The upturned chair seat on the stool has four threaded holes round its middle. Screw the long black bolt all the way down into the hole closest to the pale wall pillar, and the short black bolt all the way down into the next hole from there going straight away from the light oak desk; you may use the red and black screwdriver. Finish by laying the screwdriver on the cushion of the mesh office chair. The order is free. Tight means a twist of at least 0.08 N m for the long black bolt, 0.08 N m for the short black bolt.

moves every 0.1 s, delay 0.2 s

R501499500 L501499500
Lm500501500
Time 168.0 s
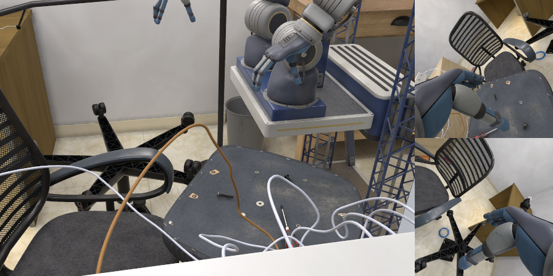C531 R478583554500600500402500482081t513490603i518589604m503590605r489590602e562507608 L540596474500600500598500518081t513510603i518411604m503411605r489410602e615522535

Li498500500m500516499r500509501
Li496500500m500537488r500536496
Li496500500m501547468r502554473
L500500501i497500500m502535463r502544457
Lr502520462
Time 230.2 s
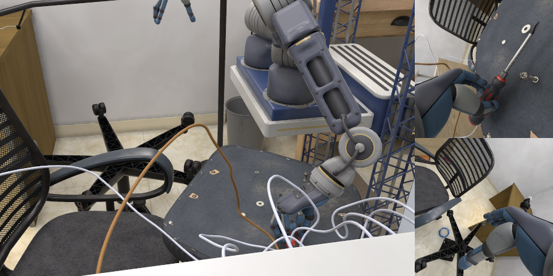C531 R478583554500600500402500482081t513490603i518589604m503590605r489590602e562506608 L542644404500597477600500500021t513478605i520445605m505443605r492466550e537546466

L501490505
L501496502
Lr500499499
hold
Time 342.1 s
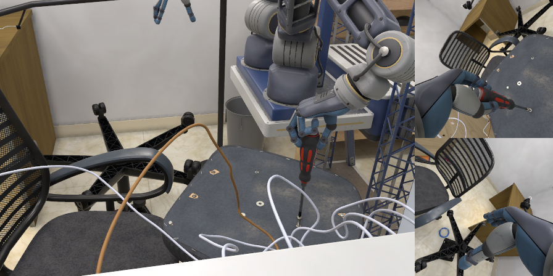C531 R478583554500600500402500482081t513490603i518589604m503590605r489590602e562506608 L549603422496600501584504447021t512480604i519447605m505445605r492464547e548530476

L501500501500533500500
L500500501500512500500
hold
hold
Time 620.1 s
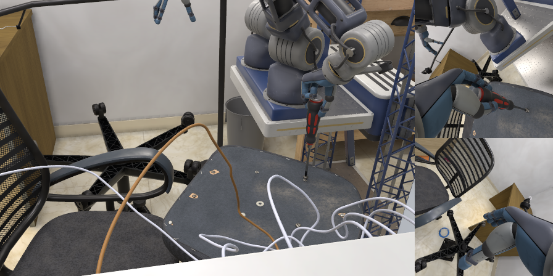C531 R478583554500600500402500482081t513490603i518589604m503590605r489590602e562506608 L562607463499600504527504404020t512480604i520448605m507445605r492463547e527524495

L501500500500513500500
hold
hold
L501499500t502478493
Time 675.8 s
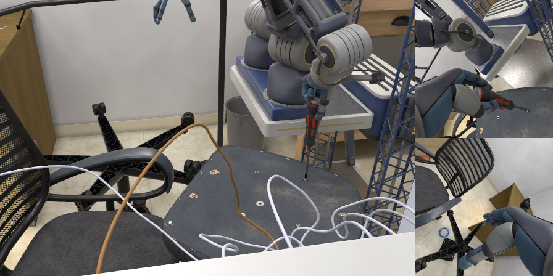C531 R478583554500600500402500482081t513490603i518589604m503590605r489590602e562506608 L561608463498600504531504405020t513479604i521447605m506444605r492464547e528524494

L500499501500442501500e507498499
L500499500499443501500
L499499500500443500500e498494512
L499499500500442500500
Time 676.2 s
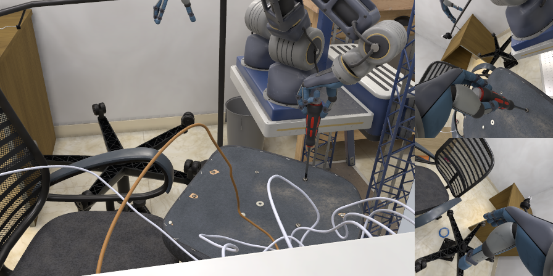C531 R478583554500600500402500482081t513490603i518589604m503590605r489590602e562506608 L561608463496600501593504462020t513479604i521447605m506444605r492464547e531523493

L499499499500442500500e481498521
L500499499499447501500
L500500500499467500500
L501501501500492500500e493503501
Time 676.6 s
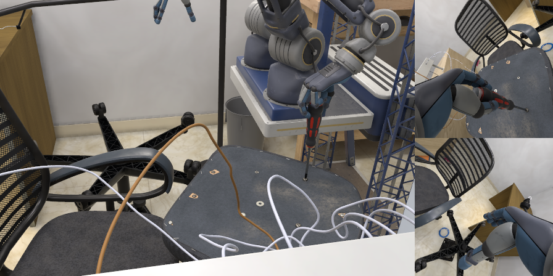C531 R478583554500600500402500482081t513490603i518589604m503590605r489590602e562506608 L560608462496600497589505545020t513479604i521447605m506444605r492464547e524522501

L501501501500523500500
L501501501500547500500e526497480
L502500501500557500500
L503500501500559500500e513506479
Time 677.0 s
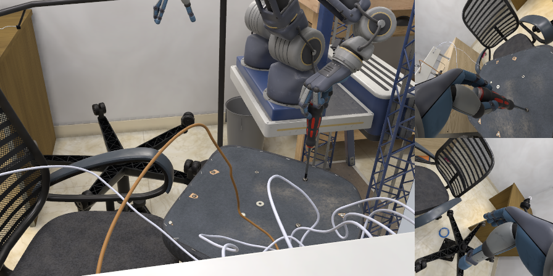C531 R478583554500600500402500482081t513490603i518589604m503590605r489590602e562506608 L560609463496600498597505522020t513479604i521447605m506444605r492463547e528522498

L502501501500559500500
L502500501501559500500
L502500500501559500500
L503501500500559500500e490503502
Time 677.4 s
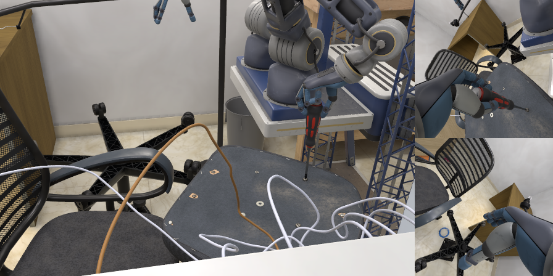C531 R478583554500600500402500482081t513490603i518589604m503590605r489590602e562506608 L561609463496600502579505439020t513479604i521447605m506444605r492463547e531524492

L502500499500558500500
L501500499500554500500
L501500499500535500500
hold
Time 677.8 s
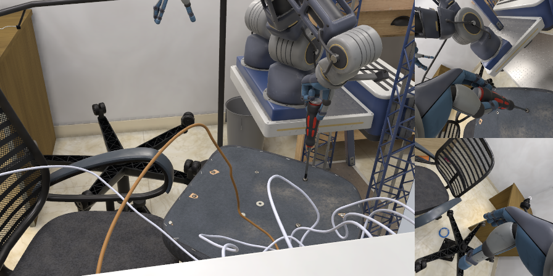C531 R478583554500600500402500482081t513490603i518589604m503590605r489590602e562506608 L562609463499600505507505400020t513479604i521447605m506444605r492463547e527523496

hold
hold
L501499501
L501498501500496500500
L500498501500476500500
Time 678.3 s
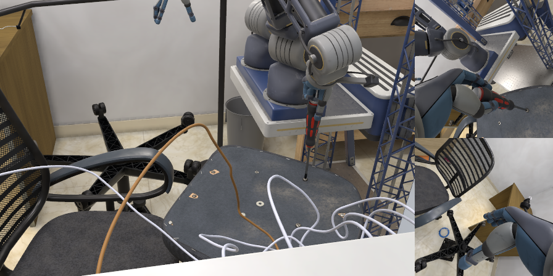C531 R478583554500600500402500482081t513490603i518589604m503590605r489590602e562506608 L562609463500600505496505400020t513479604i521447605m506444605r492463547e527523497

L500499501499454500500
L500499501499444500500e507504487
L500498501500442501500
L499499501500442501500
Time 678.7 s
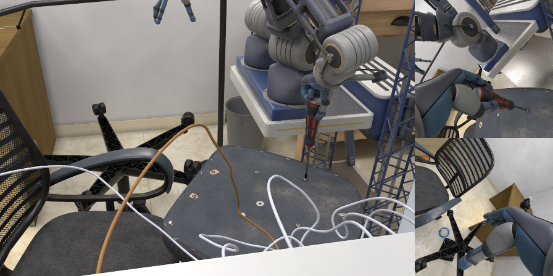C531 R478583554500600500402500482081t513490603i518589604m503590605r489590602e562506608 L561609463498600504541504409020t513479604i521447605m506444605r492463547e529524493

L499499501500443500500t501478493m498517492e503495506
L499499500500443500500
L499499499499442500500e492494518
L500499499499442500500t499479493i500503499m501516493e482498522
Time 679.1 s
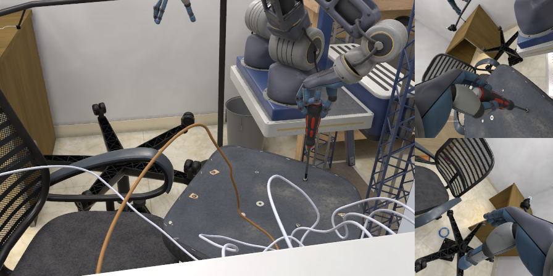C531 R478583554500600500402500482081t513490603i518589604m503590605r489590602e562506608 L561608463496600501596504473020t514479604i521447605m504444605r492463547e531522495

L500499500500447501500
L500500500500467501500
L501501500500492500500
L501501501500523499500e513498489
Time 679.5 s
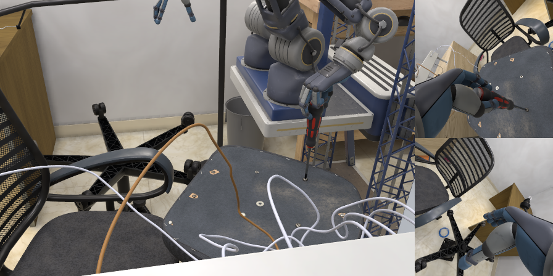C531 R478583554500600500402500482081t513490603i518589604m503590605r489590602e562506608 L560608463496600497586505550019t515478604i521448605m503444605r492464547e523522503

L501501502500547500500t497480493e524498479
L502501501500557500500
L502500501500560500500e514505479
L502500501500560500500
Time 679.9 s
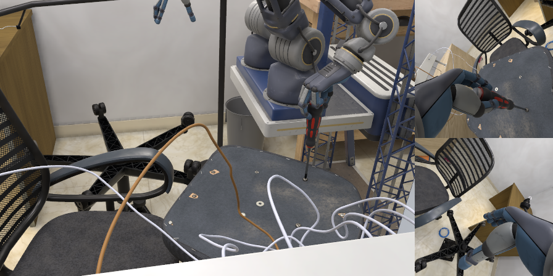C531 R478583554500600500402500482081t513490603i518589604m503590605r489590602e562506608 L560609463496600498599505513019t515478604i521448604m503445605r492463547e530522497

L503501501500560500500
L503501500501560500500e494506495
L502500499501560500500t496480493
L502500499500560500500
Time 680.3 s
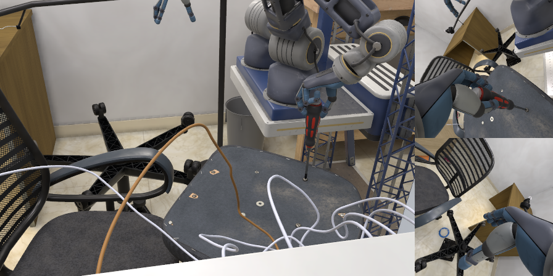C531 R478583554500600500402500482081t513490603i518589604m503590605r489590602e562506608 L561609463497600502573504432019t515478604i521448604m503444605r492463547e530524492

L502501499500556500500
L501500499501535500500
L501500499501514500500t495480493i499503500
hold
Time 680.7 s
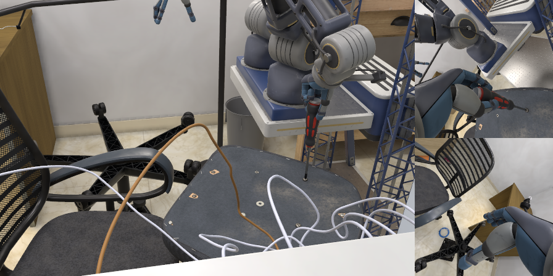C531 R478583554500600500402500482081t513490603i518589604m503590605r489590602e562506608 L562609463500600504501504400019t515478604i521448604m503444605r492463547e527523497

hold
hold
L500499500
L500498501500496501500
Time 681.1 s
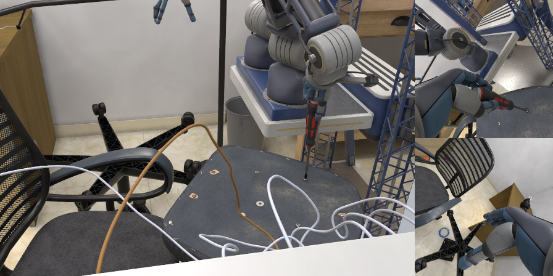C531 R478583554500600500402500482081t513490603i518589604m503590605r489590602e562506608 L562609463500600505496505400019t514478604i521448605m503444605r492463547e527523497

L500498501500476501500t495480493i499503499m501517492e501505491
L500499501500454501500
L500499501500444500500
L500499501500443500500
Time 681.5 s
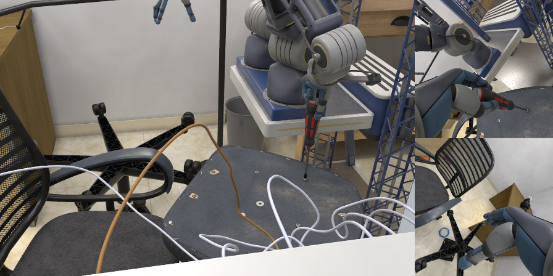C531 R478583554500600500402500482081t513490603i518589604m503590605r489590602e562506608 L561609463499600504521504402020t513479604i521448605m503444605r492463547e528524494

L499499501499443501500
L499499500499442501500e504495506
L499499500500442501500
L499499500500443501500e491494517
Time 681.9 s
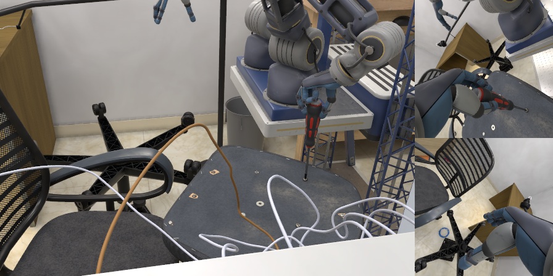C531 R478583554500600500402500482081t513490603i518589604m503590605r489590602e562506608 L561608463496600501588504452020t512479604i520448605m504444605r492463547e531523493

L500499499499443500500
L500499499499446500500e473503521
L500500500499466501500
L500501500500493500500
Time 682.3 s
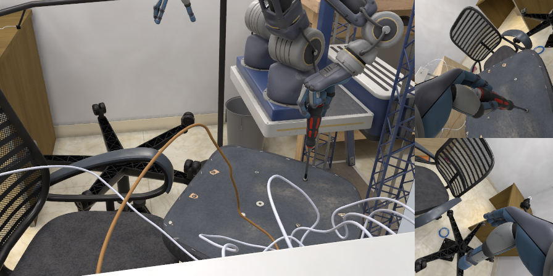C531 R478583554500600500402500482081t513490603i518589604m503590605r489590602e562506608 L560608463496600498593505536020t512479604i520448605m504444605r492463547e524522501

L502501500500523500500
L502501501500547500500e527497480
L502501501500558500500
L502501501500560500500e512506479
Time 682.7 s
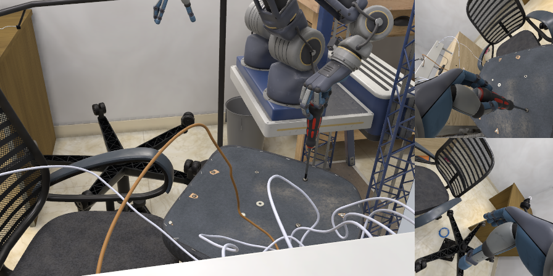C531 R478583554500600500402500482081t513490603i518589604m503590605r489590602e562506608 L560609463496600498594505533020t512479604i520448605m504445605r492463547e528521499

L502501501500560500500
L502501501500559500500
L502501500500560501500e493506495
L502501500500560501500
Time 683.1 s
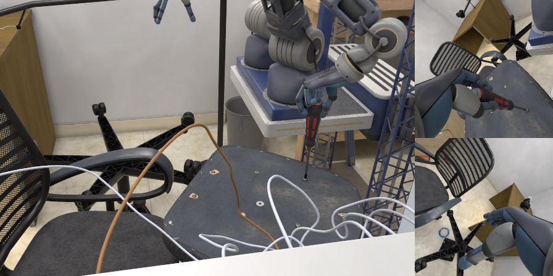C531 R478583554500600500402500482081t513490603i518589604m503590605r489590602e562506608 L561609463496600502586504449020t512479604i520448605m504445605r492463547e531523493

L502501499500560500500
L502501499500556500500
L501501499501536500500
L500501499501514500500
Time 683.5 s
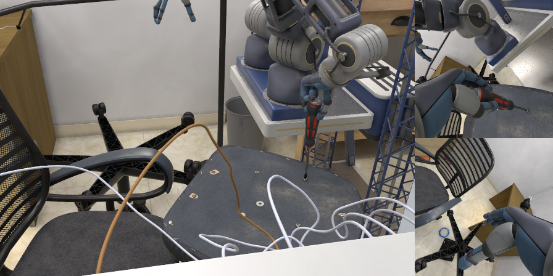C531 R478583554500600500402500482081t513490603i518589604m503590605r489590602e562506608 L562609463499600504517504402020t512479604i520448605m504445605r492463547e528523496

hold
L501501500
Li499503499
L501499500
